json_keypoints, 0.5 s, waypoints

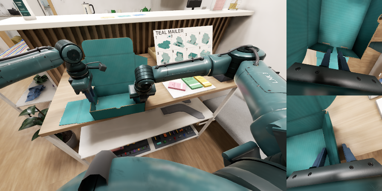R 475 -130 851, 43 -4 -90, -11 -99 0, 50. L 507 93 896, 3 0 -100, -99 10 -3, 23. Base. Head -18 44. Camera 105 -26 1238, 69 -22 -69, -31 -95 0
{"right": {"points": [423.5, -125.1, 959.4, 478.6, -95.3, 851.2, 471.2, -165.1, 850.9]}, "left": {"points": [503.8, 93.3, 1015.5, 485.7, 94.9, 894.9, 528.4, 90.6, 896.1]}, "base": [0.0, 0.0, 0.000], "head": [-0.315, 0.769]}

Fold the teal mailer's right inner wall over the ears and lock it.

{"right": {"points": [445.1, -127.9, 957.1, 499.7, -98.7, 848.6, 492.4, -168.1, 848.7]}, "left": {"points": [504.8, 94.4, 999.8, 482.3, 96.9, 879.6, 529.1, 92.2, 880.0]}}
